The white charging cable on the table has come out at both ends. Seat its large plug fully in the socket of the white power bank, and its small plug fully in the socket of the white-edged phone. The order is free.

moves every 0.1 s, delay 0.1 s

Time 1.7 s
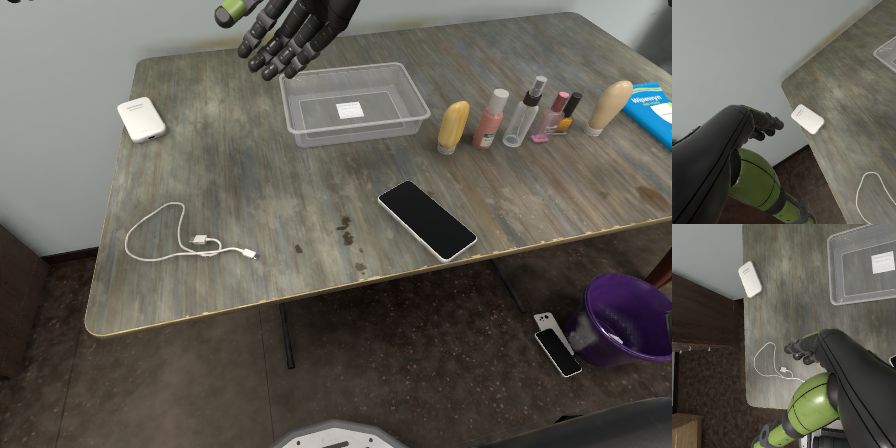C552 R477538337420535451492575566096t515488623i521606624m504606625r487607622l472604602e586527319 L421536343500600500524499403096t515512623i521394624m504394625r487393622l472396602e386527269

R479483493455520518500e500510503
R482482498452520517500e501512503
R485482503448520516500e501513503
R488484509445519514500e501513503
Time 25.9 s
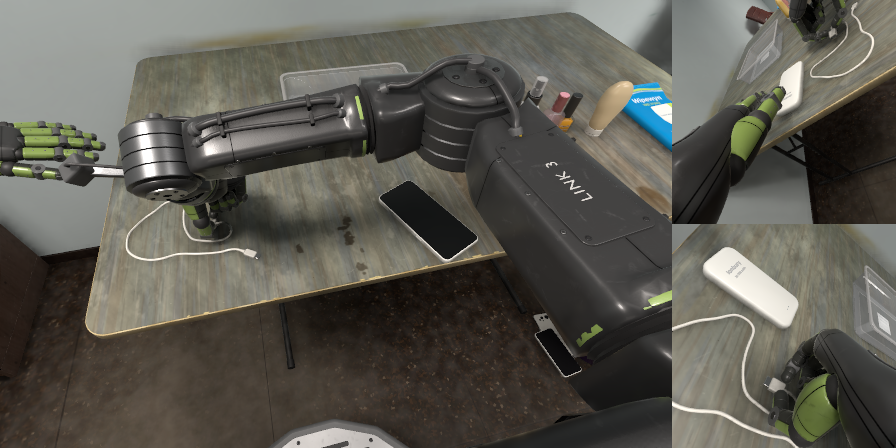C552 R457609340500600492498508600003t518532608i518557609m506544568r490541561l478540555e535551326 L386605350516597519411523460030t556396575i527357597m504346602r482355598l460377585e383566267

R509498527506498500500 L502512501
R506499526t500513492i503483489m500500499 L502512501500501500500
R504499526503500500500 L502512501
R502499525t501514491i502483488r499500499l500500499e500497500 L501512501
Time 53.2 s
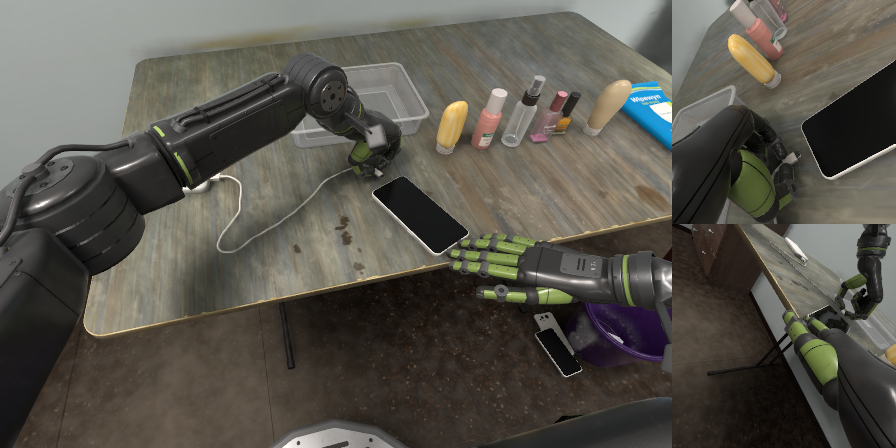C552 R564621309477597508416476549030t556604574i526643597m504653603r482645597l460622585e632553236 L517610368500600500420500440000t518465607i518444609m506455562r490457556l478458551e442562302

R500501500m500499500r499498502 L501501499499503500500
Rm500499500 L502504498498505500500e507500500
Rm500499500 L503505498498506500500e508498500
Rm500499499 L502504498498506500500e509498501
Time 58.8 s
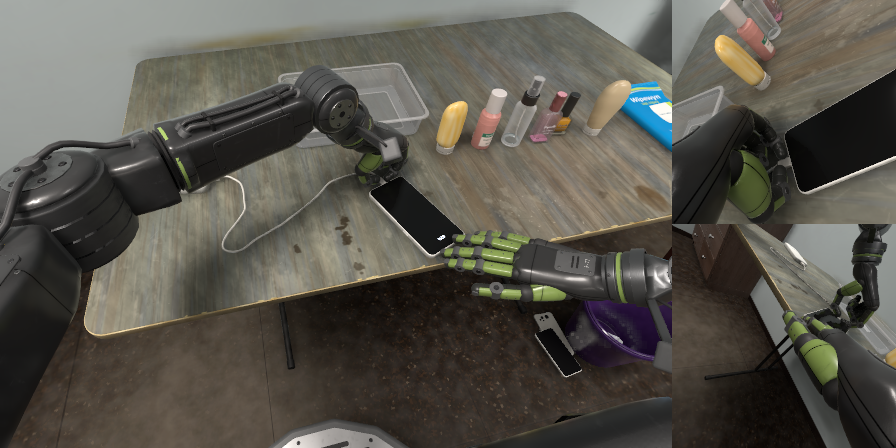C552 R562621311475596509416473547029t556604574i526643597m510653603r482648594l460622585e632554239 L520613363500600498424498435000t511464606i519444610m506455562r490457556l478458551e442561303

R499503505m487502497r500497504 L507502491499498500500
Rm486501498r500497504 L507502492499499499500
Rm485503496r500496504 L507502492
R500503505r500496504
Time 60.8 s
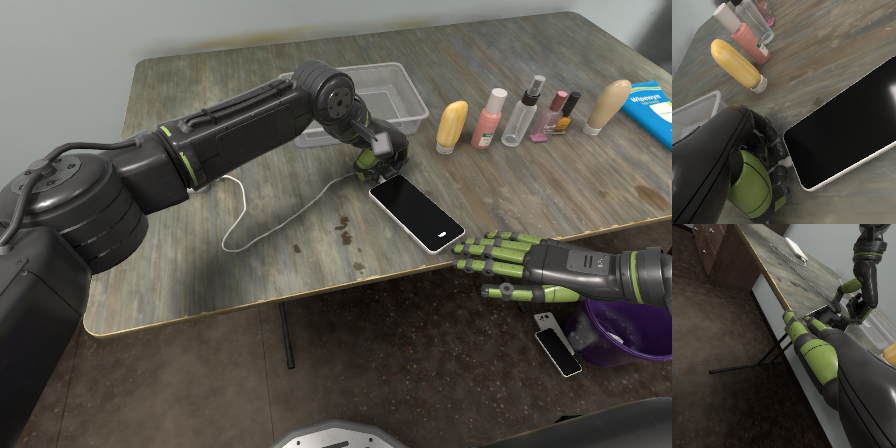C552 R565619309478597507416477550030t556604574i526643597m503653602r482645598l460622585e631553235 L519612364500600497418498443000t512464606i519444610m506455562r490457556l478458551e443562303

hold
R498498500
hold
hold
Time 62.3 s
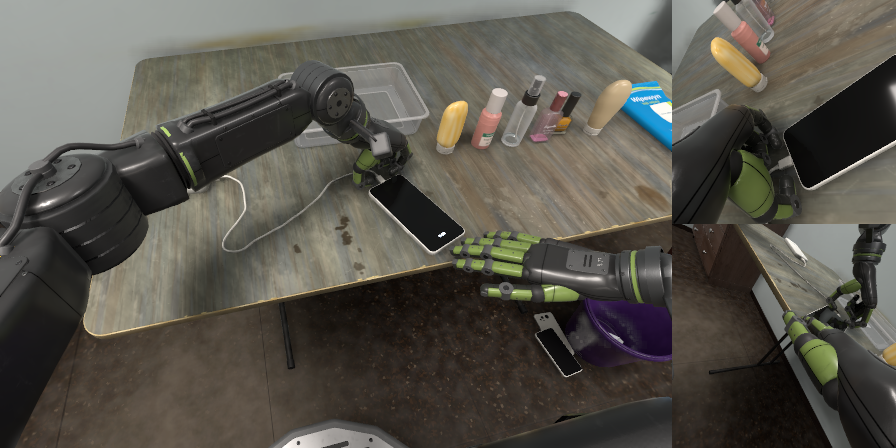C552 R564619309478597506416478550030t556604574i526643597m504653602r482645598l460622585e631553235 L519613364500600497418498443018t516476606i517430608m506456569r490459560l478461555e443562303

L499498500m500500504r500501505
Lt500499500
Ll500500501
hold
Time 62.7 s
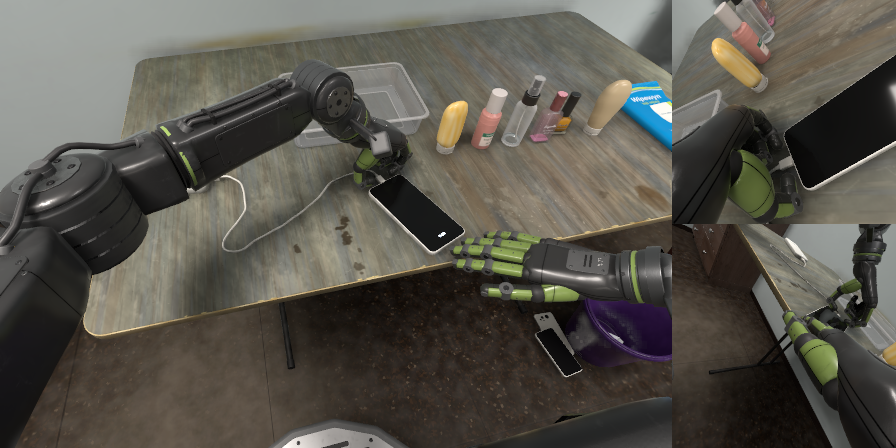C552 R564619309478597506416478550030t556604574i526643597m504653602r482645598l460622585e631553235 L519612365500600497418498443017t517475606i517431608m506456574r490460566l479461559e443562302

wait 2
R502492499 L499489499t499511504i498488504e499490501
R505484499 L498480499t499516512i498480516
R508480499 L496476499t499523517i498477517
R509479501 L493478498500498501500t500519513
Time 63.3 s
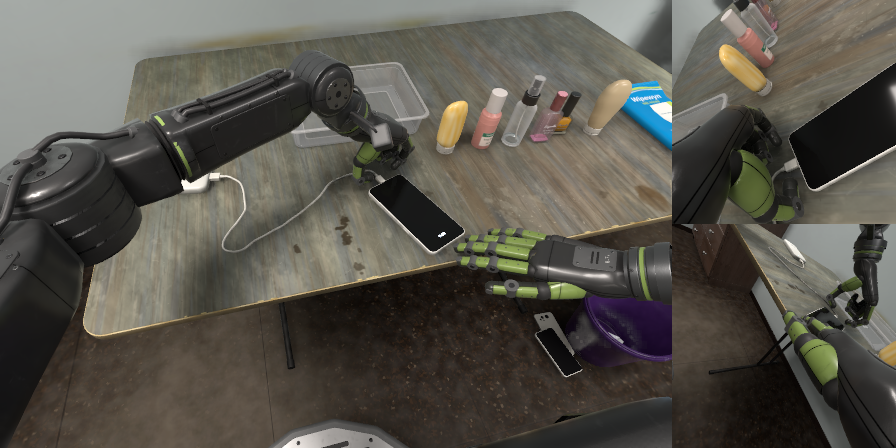C552 R566614308478597507416477550030t556604574i526643597m504653602r482645598l460622585e631552231 L519607364500600497418498443036t516487614i515415619m506456574r490460566l479461559e442558303

R512478504 L481482497501493503500i500492503
R515478507 L468486495503488505500t499504501
R517477508 L460489494504485506500t499502501
R517477508 L458490493503484507500
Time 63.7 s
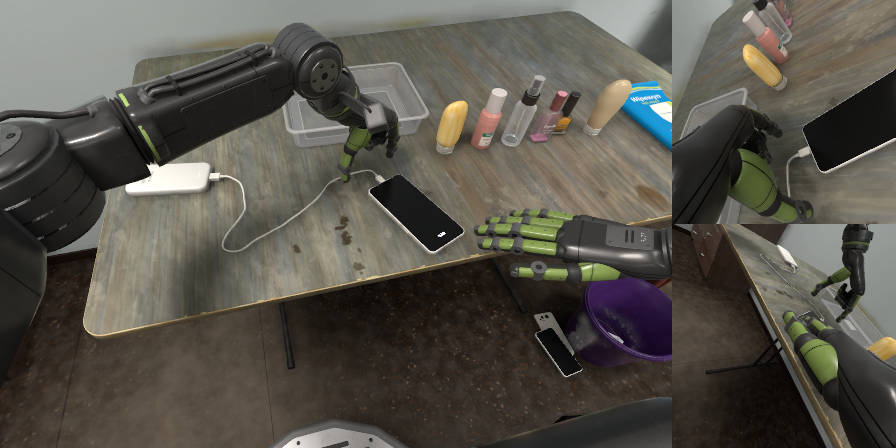C552 R572605311477597507416477550030t556604574i526643597m504653602r482645598l460622585e630553229 L509600363495600500426496433057t515502624i515403626m506456574r490460566l479461559e431551302

R517477508 L458490493503484507500e473479493
R517477508 L458490494503484507500
R517477507 L458491495503485507500
R515479507 L457493496503485508500
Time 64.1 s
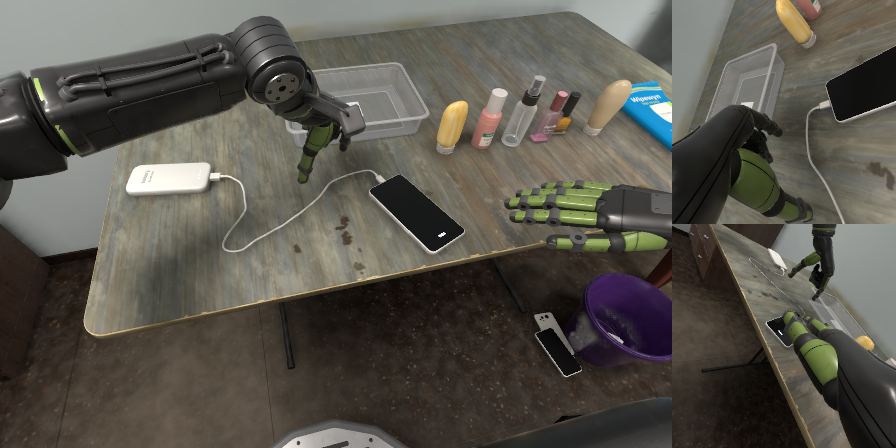C552 R580596314477597507416477550030t556604574i526643597m504653602r482645598l460622585e630553230 L491596360484599503445493417059t515503625i515403626m506456574r490460566l479461559e419544298

R509486505 L457494497503485507500
L457496499503485507500e483489491
L456498501503485507500e486490492
L456499502504486507500e485493491
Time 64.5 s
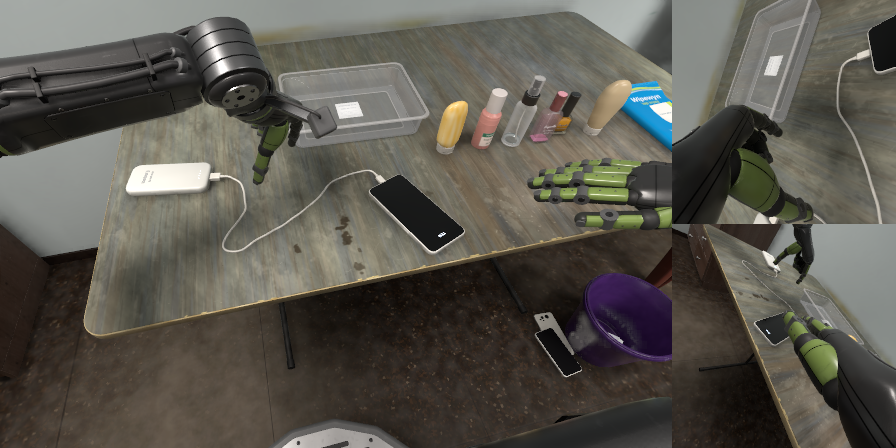C552 R583591316477597507416477550030t556604574i526643597m504653602r482645598l460622585e631553231 L472594359474596503465493406059t515503625i515403626m506456574r490460566l479461559e411539294

L455502503503486506500e486498492
L455503504503486506500e487498492
L455504505503486507500
L455504505503486507500
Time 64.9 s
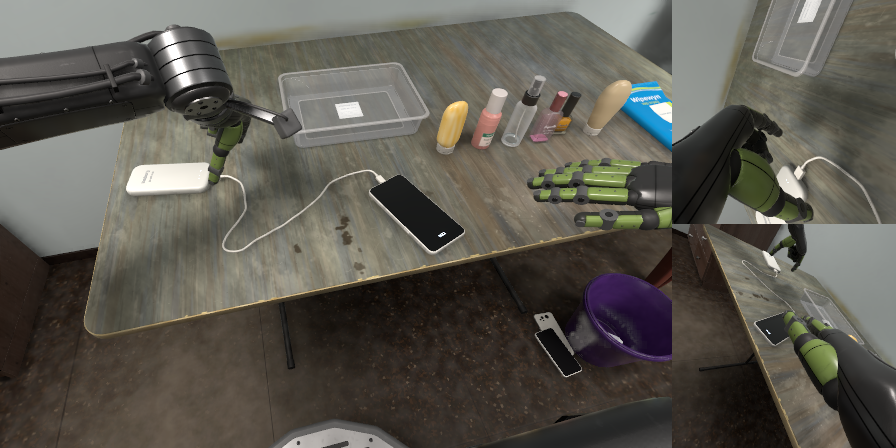C552 R583591316477597507416477550030t556604574i526643597m504653602r482645598l460622585e631553231 L453595361464593501486496401059t515503625i515403626m506456574r490460566l479461559e405538290

L455504505503486506500
L458505505503487506500
L473503503502492504500
L490501501
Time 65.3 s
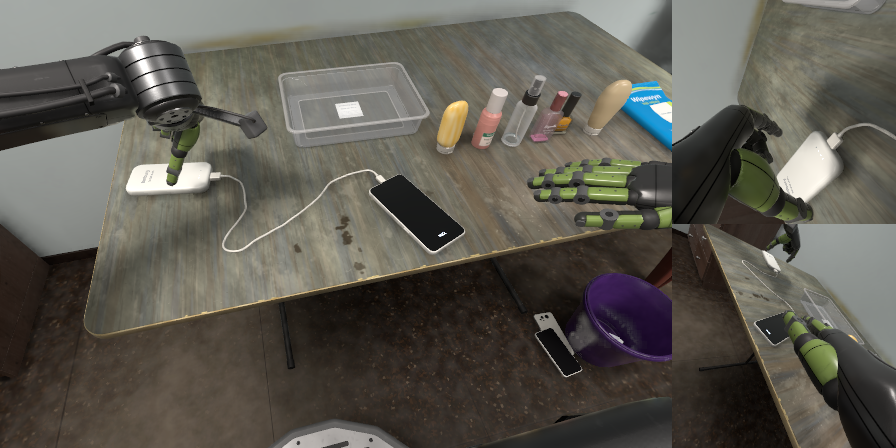C552 R584591316477597507416477550030t556604574i526643597m504653602r482645598l460622585e631553231 L434596362456590497506499400059t515503625i515403626m506456574r490460566l479461559e401540288

L499499500
hold
hold
hold
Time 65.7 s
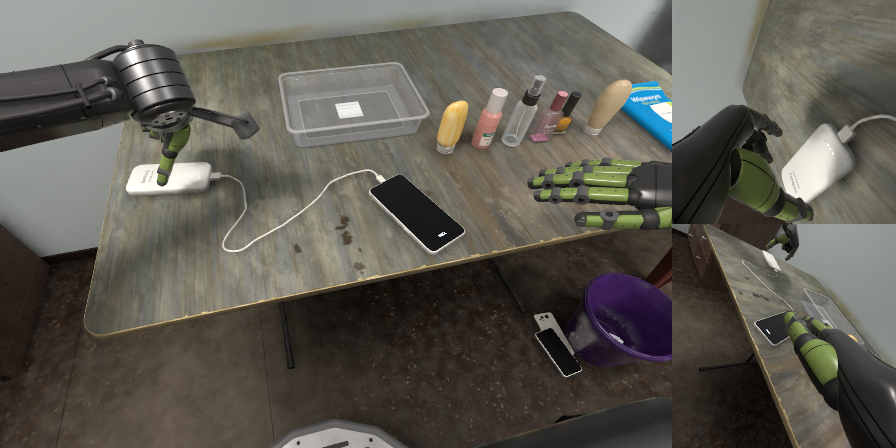C552 R584591316477597507416477550030t556604574i526643597m504653602r482645598l460622585e631553231 L434597363456590497507500400059t515503625i515403626m506456574r490460566l479461559e401540288

L499509500t500498501i500504501e501501501
L498518501500499500500t501484502i501517502m500500498r500500498l500499498
L498521501t500495501i500505501m500500499r499500500l501500500
L498518500t501480500i501519500m500500498r500500498l500500499
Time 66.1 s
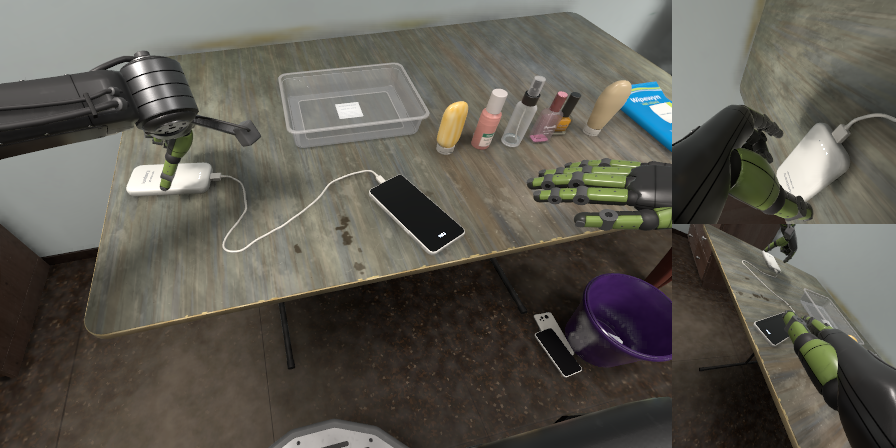C552 R584591316477597507416477550030t556604574i526643597m504653602r482645598l460622585e631553231 L433601363456590497507500400053t515500626i515408627m506456574r490460566l479461559e401541289

L499515500t501467496i502532496m500500497r500500497l500500497
L499512500t502462493i503538493l501500497
L499511499t503471495i503527495m500500497r500500497l501499497
L498512498499500499500t504484496i503514496m500500497r500500497l501499498
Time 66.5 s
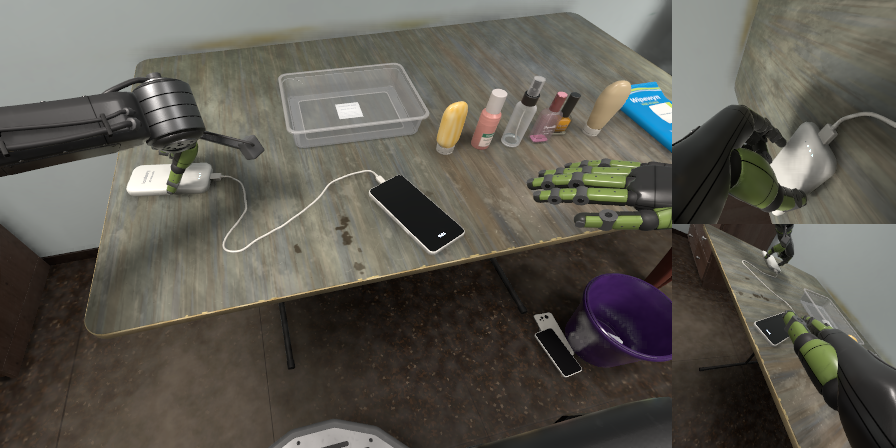C552 R583591316477597507416477550030t556604574i526643597m504653602r482645598l460622585e631553231 L433605364455589498508501400028t512483626i514425627m506456570r490460562l479461556e402545290

Lt504493498i502506498m500500497l500499498
Lt503503499i501497499m500500497r500500497l500500498
Li501497500m500500497r500499497l500500498
Lt504498500i502501500m500500497l500499498
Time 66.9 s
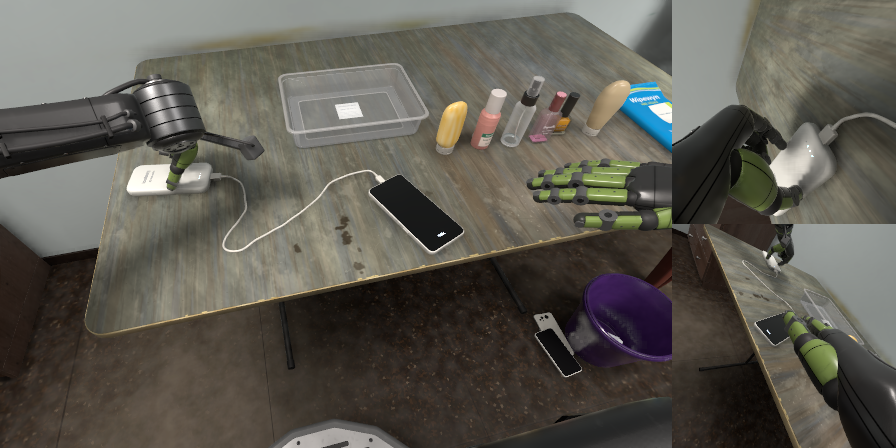C552 R583591316477597507416477550030t556604574i526643597m504653602r482645598l460622585e631553231 L433606364456590498508502400030t511484624i514423625m506456567r490460559l479460553e401545290

Lm500500497r500499498l500499498
Lt504496500i502503499r500499498
Lm500499498l500499499
hold
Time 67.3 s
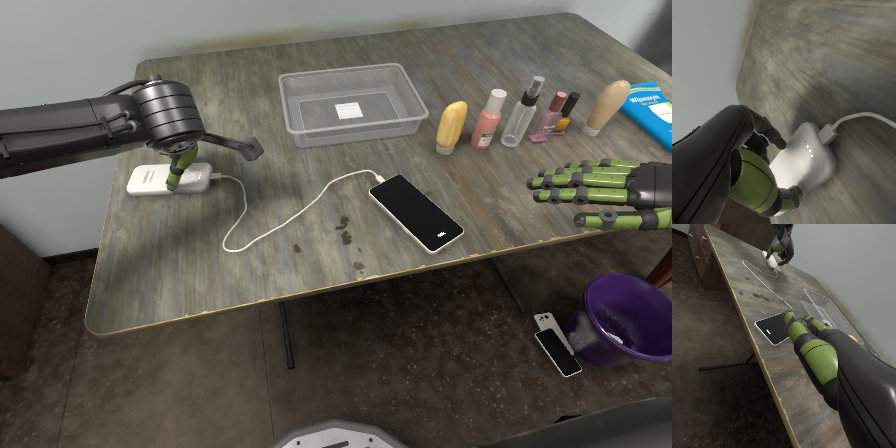C552 R583591316477597507416477550030t556604574i526643597m504653602r482645598l460622585e631553231 L433606364456590498508502400030t511484624i514423624m506456563r490459556l478459551e401545290

Lr499498499
L499509498t503497500i501502499r499499500
L499504499t501499500i500501500r500500501
L499498499t500501500i500499502r501501500
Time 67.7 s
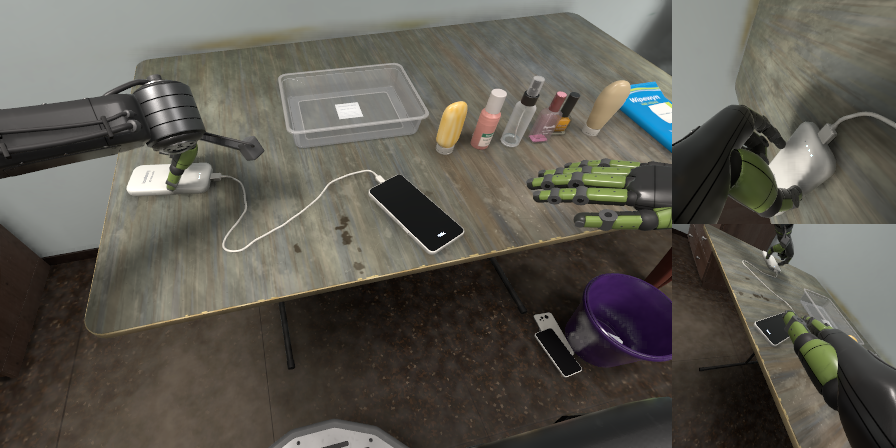C552 R583591316477597507416477550030t556604574i526643597m504653602r482645598l460622585e631553231 L433606364456590497508501400030t511484624i514422624m506455563r490458556l478458551e402545289

L499496499t500504501i500498503
L499495499t500506501i500495502
Lt501514501i500484501m500501505r499500503l500501501
L499498500t503514500i501482499m500502507r499501504l501502505
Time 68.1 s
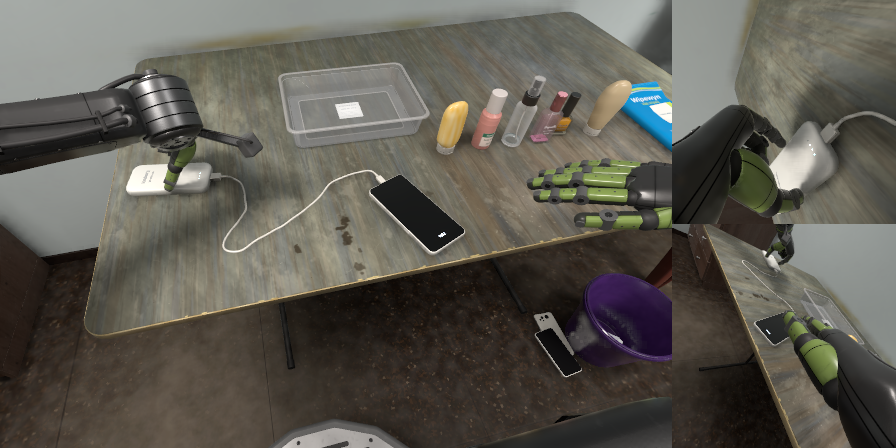C552 R584591316477597507416477550030t556604574i526643597m504653602r482645598l460622585e631553231 L433604363456590497508500400040t511490625i514416627m506455563r491458556l478458551e401544289

Lt503513500m500502508r499501507l500502504
L499499500t502508500m500500506r500500504l501502506
Lt501505500m500499505r500500502
Li500499500r500500502l501500504
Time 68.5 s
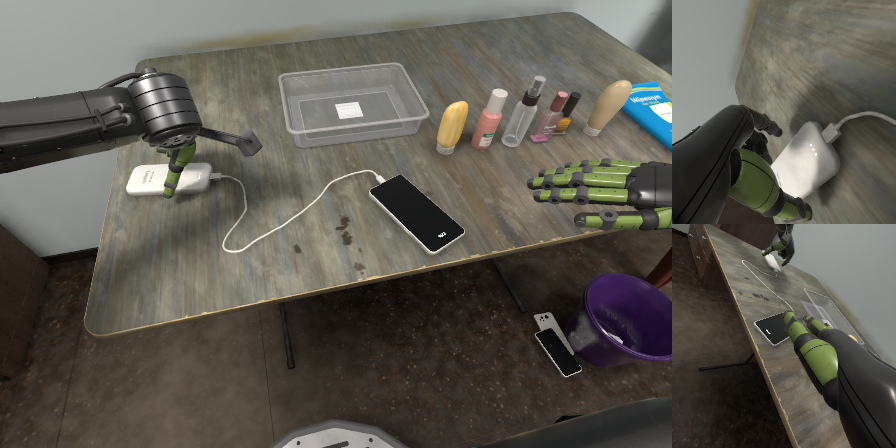C552 R584591316477597507416477550030t556604574i526643597m504653602r482645598l460622585e631553231 L433604363456590497508500400059t514504625i515402625m506457572r490459562l478461557e401544289

Lr500500502l500500502
Lr500500502
Lr500500502
L499504499
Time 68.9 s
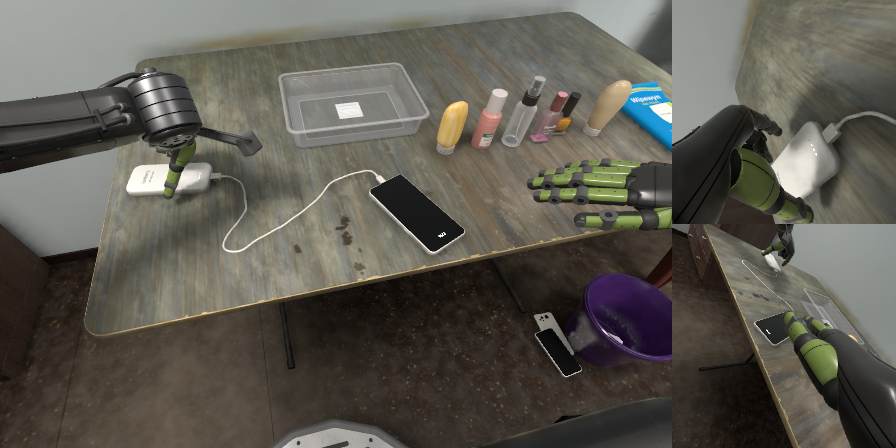C552 R584591316477597507416477550030t556604574i526643597m504653602r482645598l460622585e631553231 L433604363456590497508500400061t514505625i515401626m506456574r490459564l478461559e401544289

L500509499
L500510500e503501502
L499508500e503500502
Le501502501
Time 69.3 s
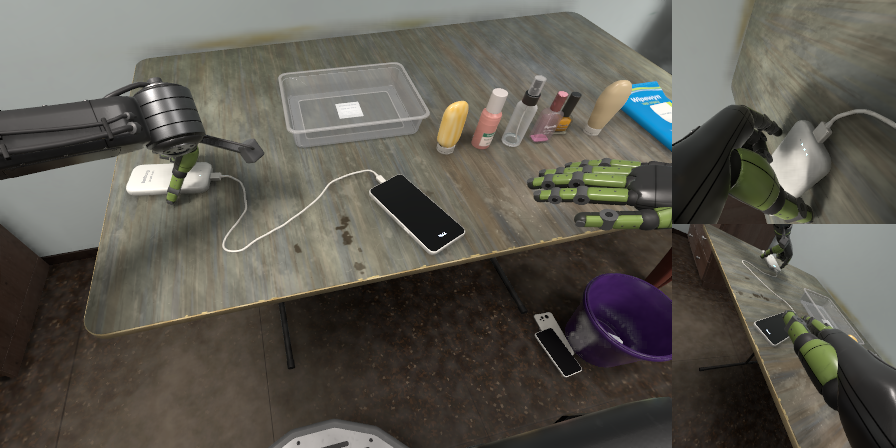C552 R584591316477597507416477550030t556604574i526643597m504653602r482645598l460622585e631553231 L433607363456590497508500400061t514505625i515401626m506456574r490459566l478461559e402544289

hold
hold
hold
Lt500496500i500505500
Lt500491498i500512495
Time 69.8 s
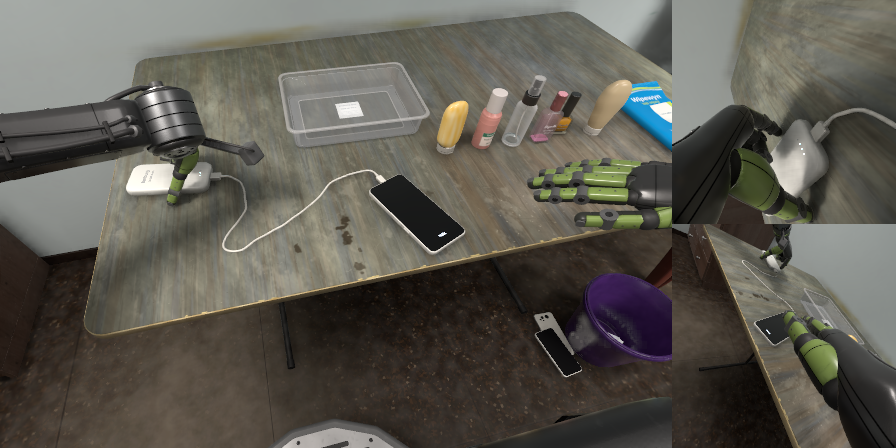C552 R584591316477597507416477550030t556604574i526643597m504653602r482645598l460622585e631553231 L433608363456590497508500400060t515504625i515402626m506456574r490459566l478461559e402545289

Lt500490496
Lt500491492i500509490
Lt500495493i500504492
Lt500497495i500500499
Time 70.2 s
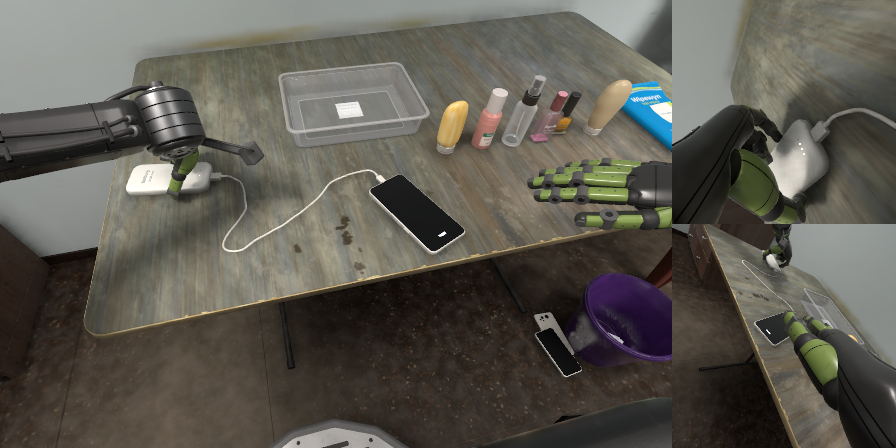C552 R584591316477597507416477550030t556604574i526643597m504653602r482645598l460622585e631553231 L433608363456590497508500400043t515493618i515415617m506456574r490459566l478461559e402545289

Lt500496500i500502502
L500499500t500492501i501507503m500500498r500500498l501499498
Lt500488501i501514500m500500497r500500497
Lt500488500l501499497
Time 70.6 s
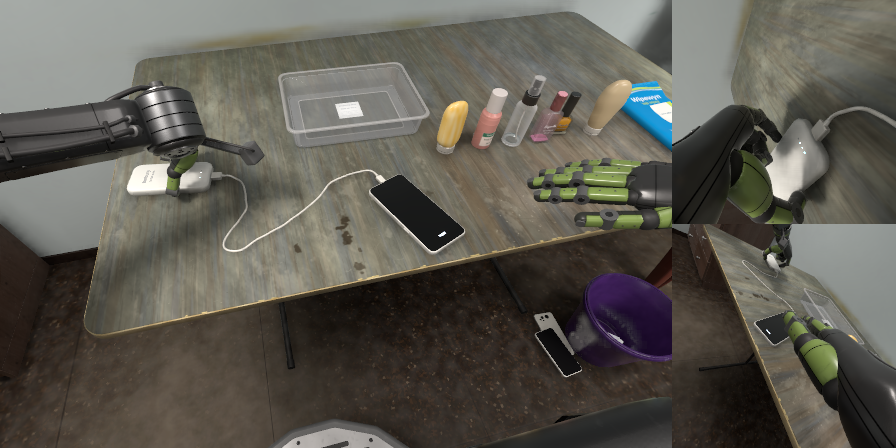C552 R584591316477597507416477550030t556604574i526643597m504653602r482645598l460622585e631553231 L433608363456590497508500400041t515492618i515415619m506456572r490459564l479460558e402545289

Lt501488499i502512498m500500497r500500497
Li502512498m500500497r500500497l500500498
Lm500500497l500500498
Lm500500497r500500497l500500498
hold
L498500501500501500500m500500497r500499497l500499498
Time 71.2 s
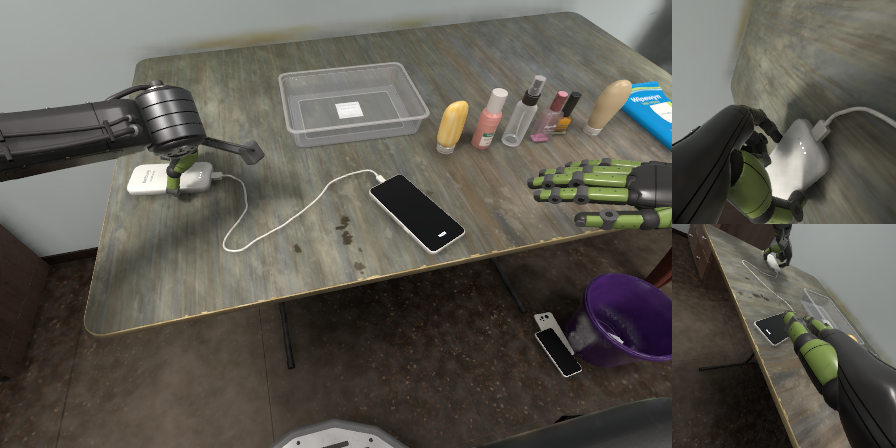C552 R584591316477597507416477550030t556604574i526643597m504653602r482645598l460622585e631553231 L433608363456590497508500400040t515491618i515416619m506456567r490459560l479460554e402545289

L494500506500507500500
L490500513500514500500t500488499m500500497r500499498l500499498
L487500516500517500500
L486500517501517500500
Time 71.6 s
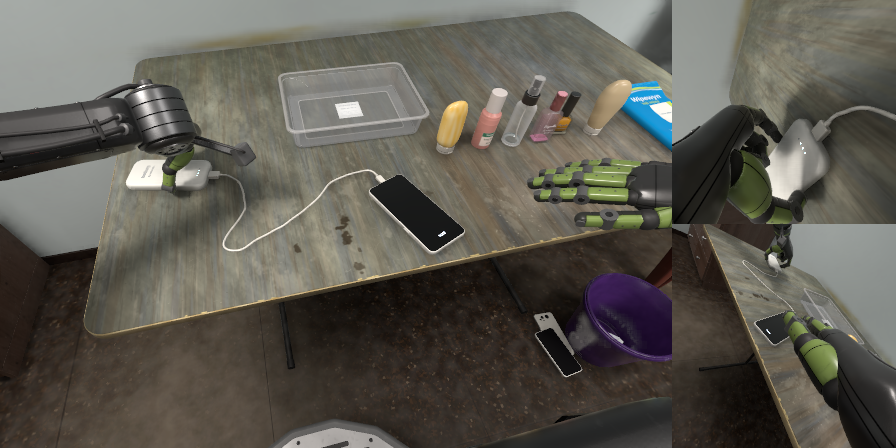C552 R583591316477597507416477550030t556604574i526643597m504653602r482645598l460622585e631553231 L431608366456590501497500400040t515491618i515416619m507456565r490458557l478459552e400545288

L486500517500517499500m500499499r499499499l500499499
L486501518500517499500
L486501518500517500500e495499495
L485501518500518500500
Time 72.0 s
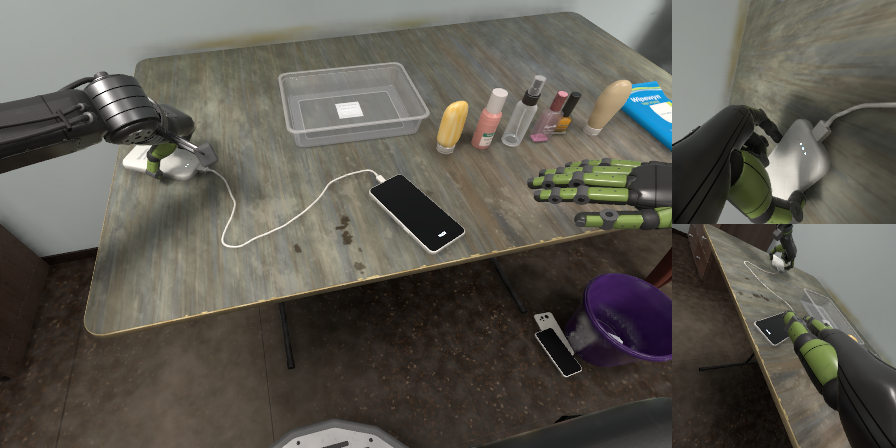C552 R584591316477597507416477550030t556604574i526643597m504653602r482645598l460622585e631553231 L425608375458590513469500405041t515492618i515416618m506455563r490458556l478458551e396546285

L484501519500517500500
L483500521501517499500
L482500522501517499500
L481500523501517500500
